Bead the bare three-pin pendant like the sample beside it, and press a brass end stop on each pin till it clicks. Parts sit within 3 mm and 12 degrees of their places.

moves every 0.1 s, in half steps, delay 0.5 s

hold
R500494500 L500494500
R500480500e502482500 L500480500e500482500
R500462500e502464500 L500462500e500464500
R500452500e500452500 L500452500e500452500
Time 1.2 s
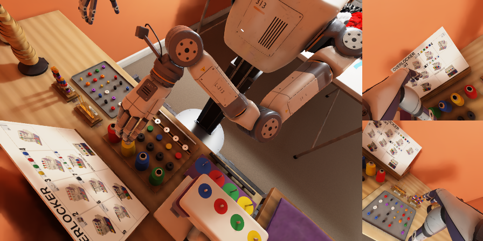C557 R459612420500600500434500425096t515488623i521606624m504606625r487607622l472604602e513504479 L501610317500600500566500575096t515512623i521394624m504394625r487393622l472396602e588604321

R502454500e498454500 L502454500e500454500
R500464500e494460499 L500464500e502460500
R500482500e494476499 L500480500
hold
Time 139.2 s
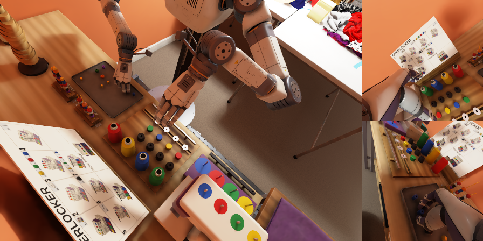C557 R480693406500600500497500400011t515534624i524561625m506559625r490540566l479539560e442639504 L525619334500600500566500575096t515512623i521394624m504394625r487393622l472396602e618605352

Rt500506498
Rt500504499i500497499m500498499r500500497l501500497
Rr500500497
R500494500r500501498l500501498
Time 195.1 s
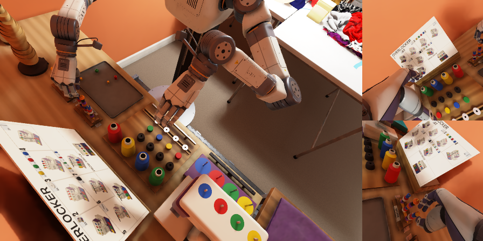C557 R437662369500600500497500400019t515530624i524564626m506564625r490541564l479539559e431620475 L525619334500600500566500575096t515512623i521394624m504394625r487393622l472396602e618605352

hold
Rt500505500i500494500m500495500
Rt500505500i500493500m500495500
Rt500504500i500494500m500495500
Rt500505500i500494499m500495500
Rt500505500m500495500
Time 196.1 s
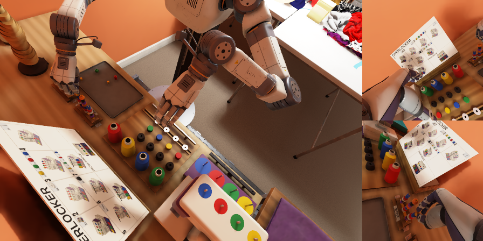C557 R437661370500600500497500400001t515538624i524553626m506555625r490540566l479539560e430619476 L525619334500600500566500575096t515512623i521394624m504394625r487393622l472396602e618605352

Rt500503499i499498499m500498499r500500497l501500497
Rr500500497l500500498
Rl500501498
R500504500r500501499l500501499
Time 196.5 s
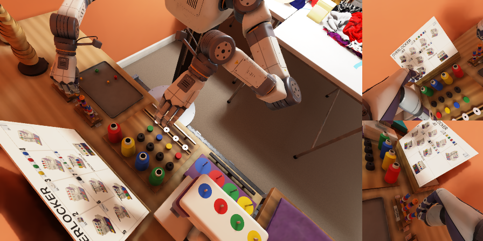C557 R437661370500600500497500400000t515541625i524551626m506552626r490540566l479539560e430619476 L525619334500600500566500575096t515512623i521394624m504394625r487393622l472396602e618605352

R500510500t501504499i501501500
R500514500l500500501
R500514500r500500501
R500512502
R500510502t500503499
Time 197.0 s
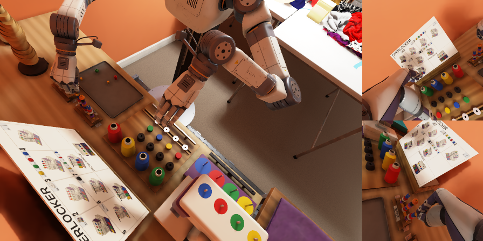C557 R437661370500600500497500400000t514541625i523548625m506550625r490540562l479540556e430619476 L525619334500600500566500575096t515512623i521394624m504394625r487393622l472396602e618605352

R498512502t501508497i500498499m500497499
R498516502r500500499
R497518504i499498499l500500499
R497520504
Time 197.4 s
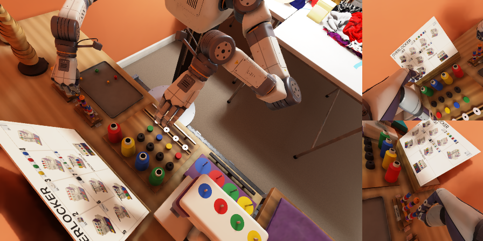C557 R437664370500600500497500400000t514541625i523548625m506550625r490541562l479540556e431620476 L525619334500600500566500575096t515512623i521394624m504394625r487393622l472396602e618605352

R497524504
R497528506
R497530506
R495530505
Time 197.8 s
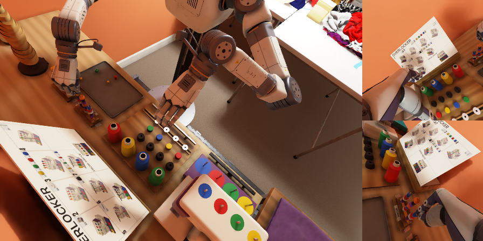C557 R437664369500600499497499400000t515541624i523546624m506549624r490541562l479540556e431620476 L525619334500600500566500575096t515512623i521394624m504394625r487393622l472396602e618605352

R495532505
hold
hold
R497520506
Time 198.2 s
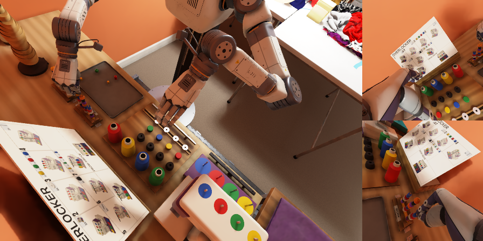C557 R437664369500600498497498400000t515541624i523546624m506549624r490541561l478540555e431621476 L525619335500600500566500575096t515512623i521394624m504394625r487393622l472396602e618605352

R497506504
R498496502
R498488500
R500488500
Rt501506498i500502500
Rt501507498
Rt502509498i500501500m499497499
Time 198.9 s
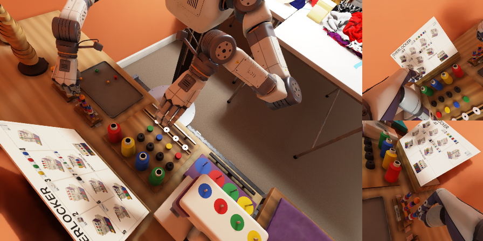C557 R437664370500600499497499400000t515541624i523546624m506549624r490541561l478540555e431621476 L525619334500600500566500575096t515512623i521394624m504394625r487393622l472396602e618605352

Rt502511496i500499499m499496498r500501499l501500499
Rt502510497i500500499m499497498r500501498
Rt502509497i501502500
R500492500t502506498i500502500m500499499r499500500
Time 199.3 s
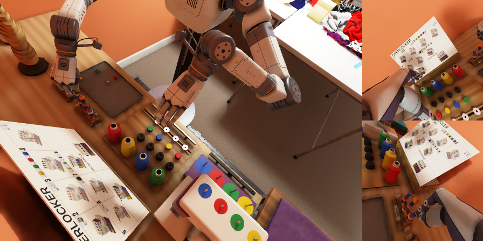C557 R436663370500600500497500400000t514541624i523545624m507550625r490541561l478540555e431620476 L525619334500600500566500575096t515512623i521394624m504394625r487393622l472396602e618605352

R500480500t502498499i501509502m501506500r499500502l500500502
R507460507t501489500i502515502m500513501l500498503
R519442521t501487500i501515500m500514501r500500502l501498503
R534452545i500510499r500500502l500499503
R549482571t500496500i500506499m500503500r500500502
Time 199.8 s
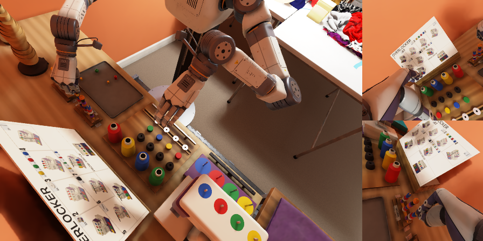C557 R437662370500600500497500400000t513542624i523547624m506550625r490542560l479540554e431620476 L525619334500600500566500575096t515512623i521394624m504394625r487393622l472396602e618605352

R552522592i500503500r500500502e489514579
R543546597l500501501
R533558595r500499501
R529562597r500499501
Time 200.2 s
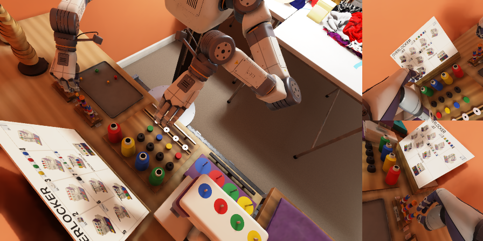C557 R437657370500600500497500400007t515536624i524556627m506559625r490541562l479539557e429618477 L525620334500600500566500575096t515512623i521394624m504394625r487393622l472396602e618605352

R527564597
R527566595r500500501
R524572576
R516582549
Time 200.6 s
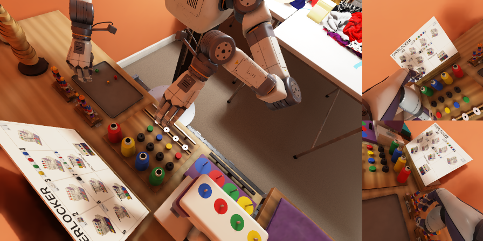C557 R447657387500600499497499400020t515529624i524564625m506565625r490541565l478539559e427620491 L525619334500600500566500575096t515512623i521394624m504394625r487393622l472396602e618605352

R507576523
R501558508
R500532500
hold
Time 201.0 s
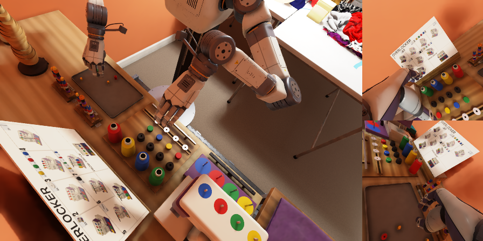C557 R453669406500600500497500400020t515529624i524565625m506565625r490540566l478539560e429623510 L525619334500600500566500575096t515512623i521394624m504394625r487393622l472396602e618605352

hold
hold
R500516500
R500530500
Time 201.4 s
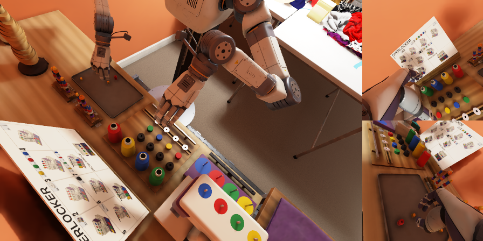C557 R455683413500600500497500400020t515529624i524565625m506565625r490540566l478539560e433626516 L525619334500600500566500575096t515512623i521394624m504394625r487393622l472396602e618605352

R500538500
R500532500
R500524500
R500516500
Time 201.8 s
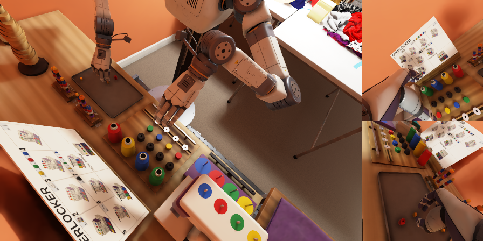C557 R455685413500600500497500400020t515529624i524565625m506565625r490540566l478539560e433627516 L525619334500600500566500575096t515512623i521394624m504394625r487393622l472396602e618605352

R500508500
hold
hold
Rt500504500i500495500m500495500
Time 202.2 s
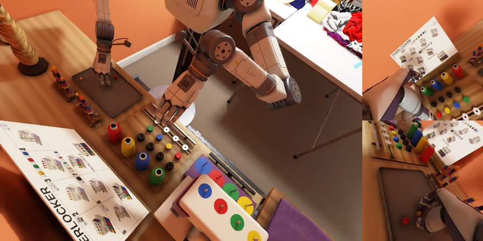C557 R455692412500600500497500400020t515529624i524565625m506565625r490540566l478539560e435629516 L525619334500600500566500575096t515512623i521394624m504394625r487393622l472396602e618605352

hold
Ri500495500m500495500
Rt500503500i500495500m500495500
Rt500503500i500495500m500495500
R500500500t500503501i500494500m500495500
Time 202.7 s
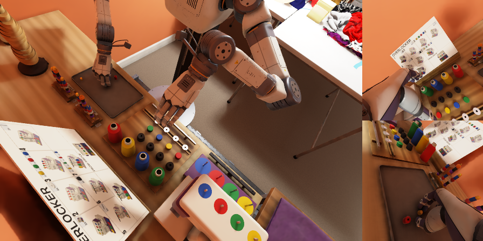C557 R455693413500600500497500400020t515529624i524564625m506564625r490540566l478539560e435630516 L525619334500600500566500575096t515512623i521394624m504394625r487393622l472396602e618605352

Rt500499501i500494500m500494500
Rt501502499i499498499m500499499
Rt501508497i499498498m500498498r500500498l501500498
Rt501510497r500500497
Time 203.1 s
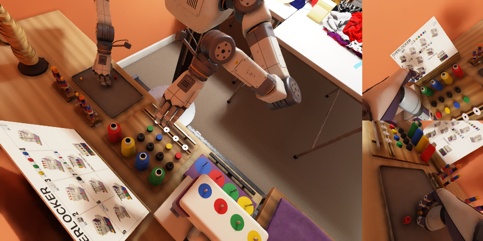C557 R455693413500600500497500400010t515533624i524559626m506558625r490540566l478539560e435630516 L525619334500600500566500575096t515512623i521394624m504394625r487393622l472396602e618605352

Ri499496499m500497499r500500497l501500497
Rr500500497
R500498500r500500497l501500498
R500488500r500500497l500500498
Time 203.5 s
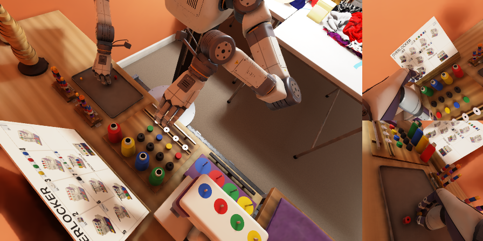C557 R455693413500600500497500400006t515533625i524554626m506554626r490540566l478539560e435630516 L525619334500600500566500575096t515512623i521394624m504394625r487393622l472396602e618605352

R500470498
R501440496i499495498r500501497l500500498
R500418488e476472487
R501412460e478478457
